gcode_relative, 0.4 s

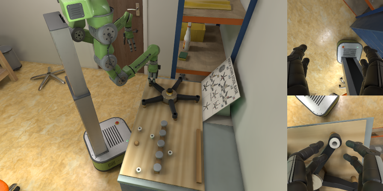R 423 -141 81, 0 0 -100, 71 71 0, 50, tips 19 -33 147, 18 33 147, -18 28 146, -18 -29 146. L 427 276 163, 0 0 -100, 0 -100 0, 126, tips 18 74 147, 18 -74 147, -18 -74 147, -18 74 147. Base. Camera -169 -1098 991, 33 64 -70, 88 -48 -2

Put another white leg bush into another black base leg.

T1 G91 G1 X0.2 Y-0.3 Z1.7 A0.0 B0.0 C0.0 S52.1
T1 M100 (middle) 0.0 1.0 0.2
